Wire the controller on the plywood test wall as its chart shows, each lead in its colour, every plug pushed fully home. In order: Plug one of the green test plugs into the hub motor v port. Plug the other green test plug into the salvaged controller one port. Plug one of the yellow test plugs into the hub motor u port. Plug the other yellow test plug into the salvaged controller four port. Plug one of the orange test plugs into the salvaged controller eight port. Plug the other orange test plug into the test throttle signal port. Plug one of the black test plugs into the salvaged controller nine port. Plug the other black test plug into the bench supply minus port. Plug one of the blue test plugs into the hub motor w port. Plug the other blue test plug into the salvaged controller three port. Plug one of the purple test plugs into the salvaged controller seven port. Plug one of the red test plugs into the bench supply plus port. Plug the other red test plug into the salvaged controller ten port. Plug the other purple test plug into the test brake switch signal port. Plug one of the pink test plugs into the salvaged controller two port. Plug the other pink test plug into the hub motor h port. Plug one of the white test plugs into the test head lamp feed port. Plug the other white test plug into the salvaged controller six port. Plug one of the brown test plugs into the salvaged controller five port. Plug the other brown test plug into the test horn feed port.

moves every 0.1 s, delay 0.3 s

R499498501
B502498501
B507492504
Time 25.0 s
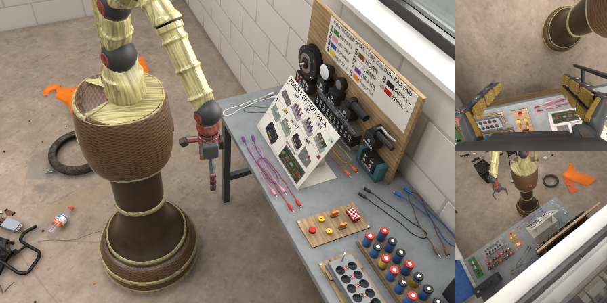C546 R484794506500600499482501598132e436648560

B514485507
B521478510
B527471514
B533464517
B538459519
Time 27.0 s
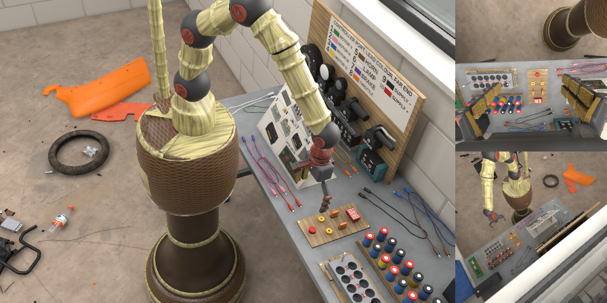C546 R568793483500600499464501593132e510648527

hold
hold
hold
hold
R499498507500498500460
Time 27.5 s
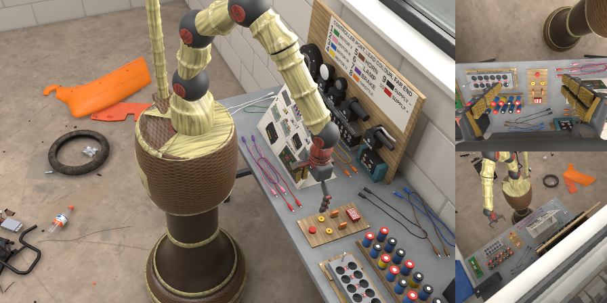C546 R568794483500600499464501593132e511649527

R501498515501495500460
R504497528502491501460
R507496540504487502500
R508497548504484502460
R509497551504483502460
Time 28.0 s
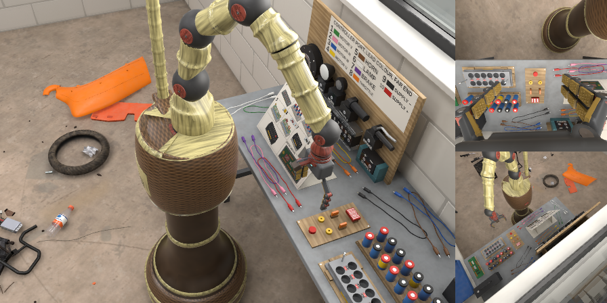C546 R569793486500600500459500591132e511648528

R509496553505482503460
R509496553505482503460
R509497553505482503460
R509497553504482503460
R509498553504482504500
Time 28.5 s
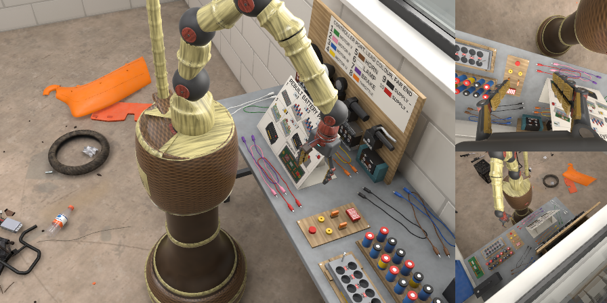C546 R575792512494600506434492575095e514647537

R510498553504482504500
R510498553504483504500
R509498553503483504500
R509498554503482504500
R509498554503482504500
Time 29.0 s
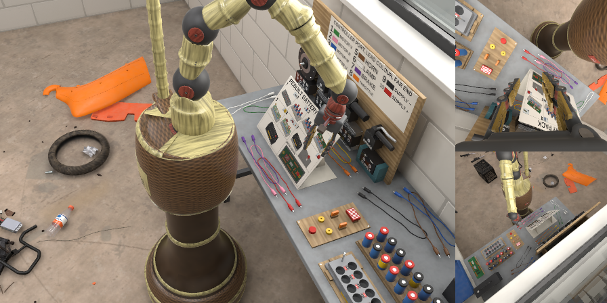C546 R581792539484598508415483549050e520648548

R509498554503482504500
R509499554502483504500
R510499554502483505500
R509498553502482505500
R509498553501482505500
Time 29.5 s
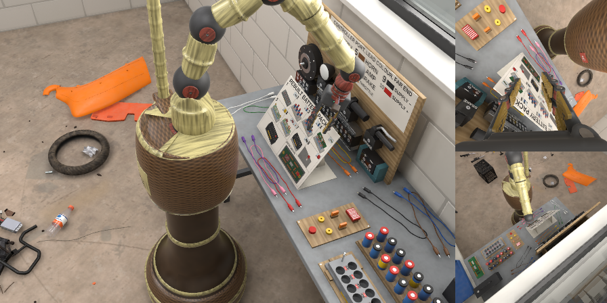C546 R586792567474597504405474519050e528651561

R509498553501483504500
R509499554500483504500
R509499553500483505500
R508502549499483507500
R508506542499486508500
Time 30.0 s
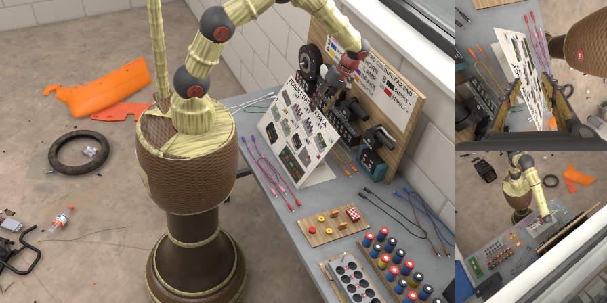C546 R592791596466594495407465488050e537659577

R505511526498491508500
R502512510498496508500
R500507499
hold
R498498497
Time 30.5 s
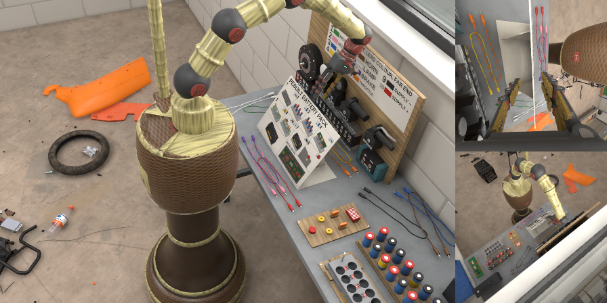C546 R597795617456588482418453468050e547672594

hold
hold
hold
R501498499
hold
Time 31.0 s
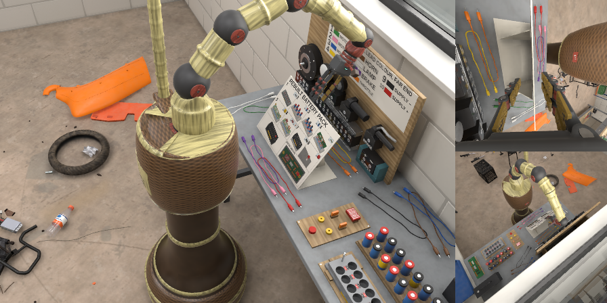C546 R597796617454587482419451468050e549676596

hold
hold
R499498498
hold
R498501497500500500480
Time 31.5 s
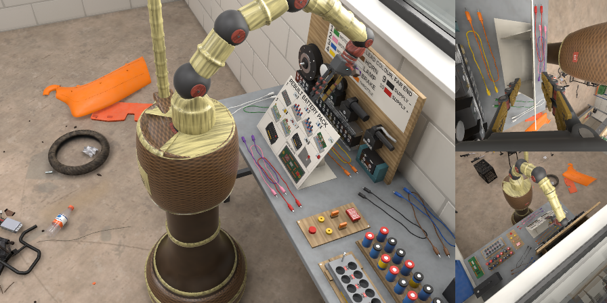C546 R597796617454587482419450468050e549676596

R496505497
R493510495
R490515494
R488518493
R487519493
R488517494
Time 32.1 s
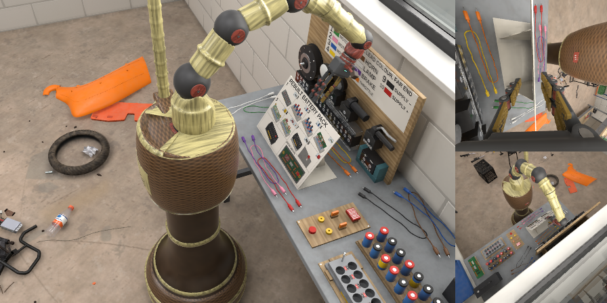C546 R596799616454587482419450468045e549676596

R492513495500500500500
R494507496
R497503497
hold
hold
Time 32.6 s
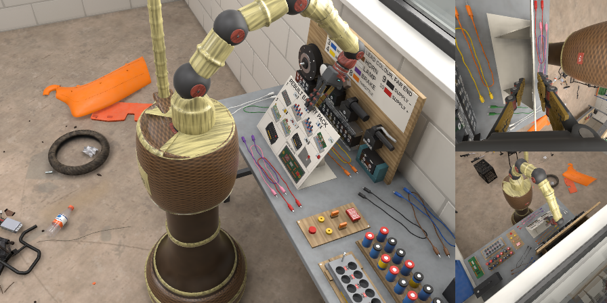C546 R590808614454587482419450468030e550679596

R499498499500500500470
hold
hold
hold
hold
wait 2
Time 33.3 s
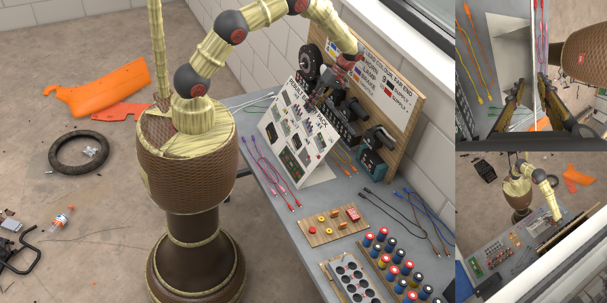C546 R590810613453587482419450469028e550679596

hold
hold
hold
hold
hold
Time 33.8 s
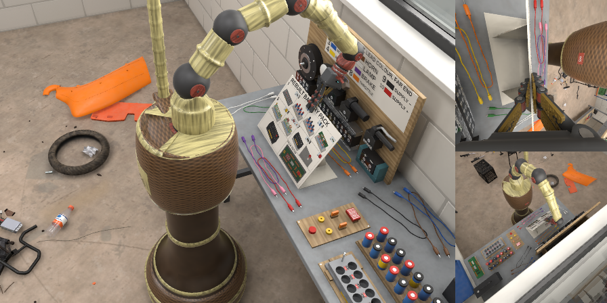C546 R590810613453586481419450469003e550679596

hold
hold
R497498497
R493497496
R488497494
R485497493
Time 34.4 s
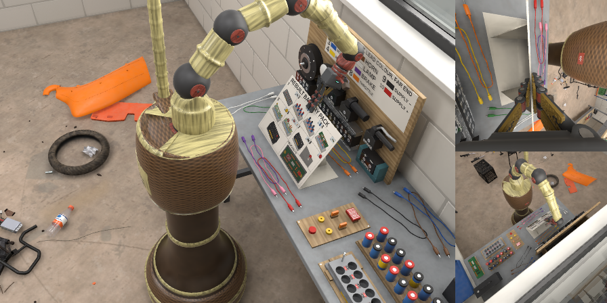C546 R590810613453587481419450469002e550679596

R487498494
R490499495
R495499497
hold
hold
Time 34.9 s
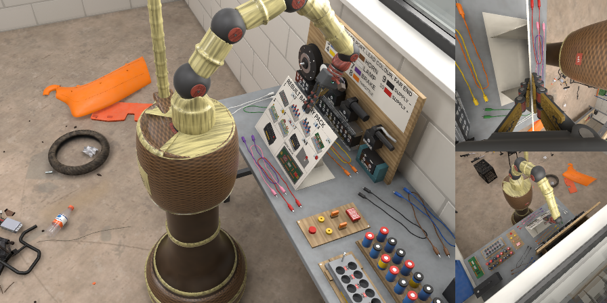C546 R585809611454587482419450468002e547675595

hold
R499498498
R498497498
hold
hold
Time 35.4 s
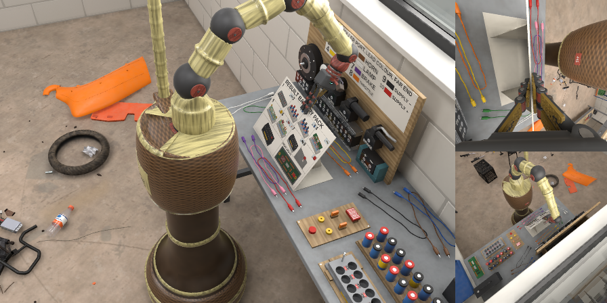C546 R583810611453587481419450469002e547675595

hold
R499498498501500500519
R500497499501500500534
R502492500501500499500
R505486502502501497500
R510476506503503494500
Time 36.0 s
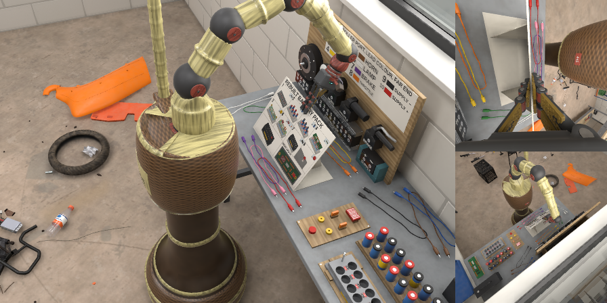C546 R583809611454587482419450468002e546675594

R513469511504508492500
R512473522503518493500
R506485530503527496500
R502495534503533497500
R501497535503535497500
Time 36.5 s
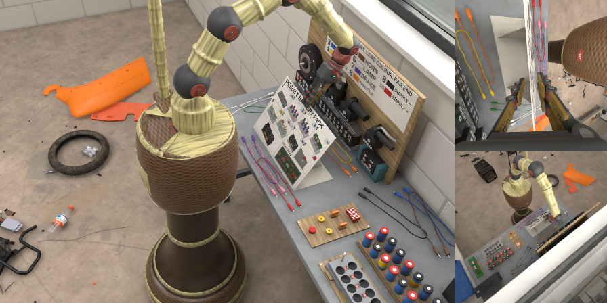C546 R587801614460591487414458471033e542668592

R498498535502535495500
R496498534501534494500
R496498534500534492500
R497498535499535491500
R497499536498535491500
